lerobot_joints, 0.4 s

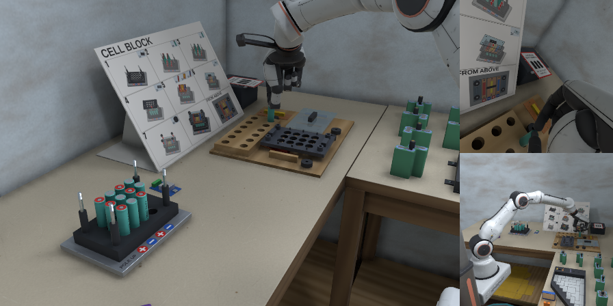R joints 35 43 65 -32 45 22, 702 -487 67, 0 0 -100, 55 -83 0, 2, tips 25 49 155, 26 82 156, 9 62 93, -14 57 84, -30 58 76. Torso joints 395. Base. Camera 173 497 469, 51 -74 -44, -83 -56 0
{"j1.pos": 35.1, "j2.pos": 42.8, "j3.pos": 65.1, "j4.pos": -32.2, "j5.pos": 45.1, "j6.pos": 21.8, "grip.pos": 1, "thumb_x.pos": 24.7, "thumb_y.pos": 49.1, "thumb_z.pos": 154.6, "index_x.pos": 26.1, "index_y.pos": 81.6, "index_z.pos": 156.4, "middle_x.pos": 9.4, "middle_y.pos": 62.4, "middle_z.pos": 93.4, "ring_x.pos": -14.1, "ring_y.pos": 57.5, "ring_z.pos": 84.2, "little_x.pos": -30.4, "little_y.pos": 57.5, "little_z.pos": 76.1, "t1.pos": 395.5, "forward.pos": 0.0, "left.pos": 0.0, "turn_left.pos": 0.0}

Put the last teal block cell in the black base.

{"j1.pos": 34.1, "j2.pos": 39.5, "j3.pos": 65.8, "j4.pos": -32.6, "j5.pos": 48.2, "j6.pos": 20.5, "grip.pos": 0, "thumb_x.pos": 25.4, "thumb_y.pos": 52.4, "thumb_z.pos": 152.7, "index_x.pos": 26.6, "index_y.pos": 78.7, "index_z.pos": 154.8, "middle_x.pos": 9.4, "middle_y.pos": 62.2, "middle_z.pos": 93.4, "ring_x.pos": -14.3, "ring_y.pos": 58.7, "ring_z.pos": 83.2, "little_x.pos": -30.0, "little_y.pos": 57.9, "little_z.pos": 74.9, "t1.pos": 395.5, "forward.pos": 0.0, "left.pos": 0.0, "turn_left.pos": 0.0}
